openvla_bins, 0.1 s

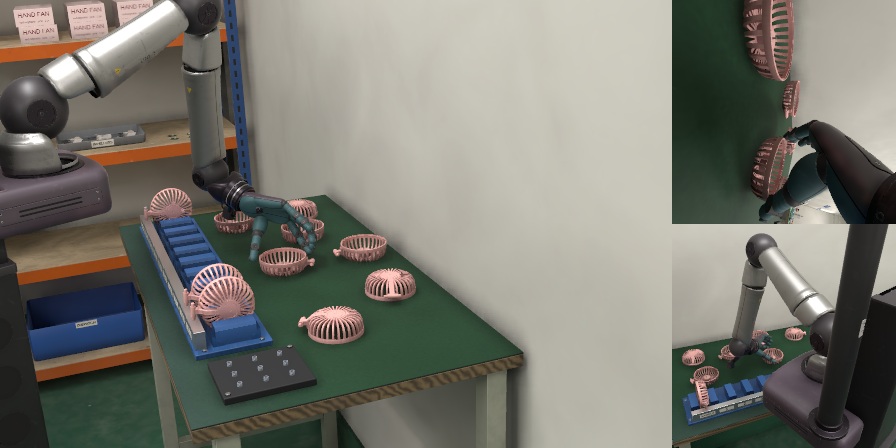R -107 54 1677, 22 82 -53, 98 -16 16, 96, tips 15 -12 123, 21 101 126, 4 107 125, -13 107 122, -28 105 102. Base. Camera 1408, -5 -94 -32

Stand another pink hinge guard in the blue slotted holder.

128 128 128 128 128 128 254 128 128 128 128 128 128 128 128 128 128 128 128 128 128 128 128 128 128
